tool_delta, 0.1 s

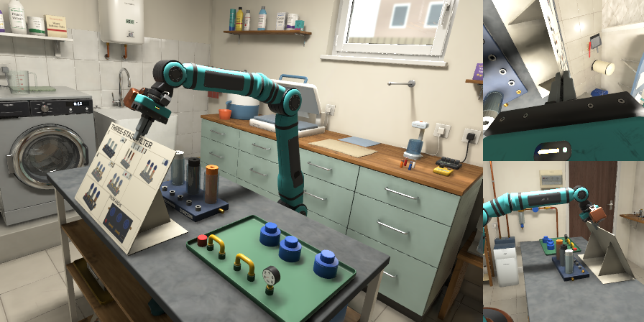R -304 259 953, -36 87 -34, -63 -49 -60, 3. Base. Camera 1378, 2 31 95, 100 -7 0

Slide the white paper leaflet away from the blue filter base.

R500511504499500500497 B500500500
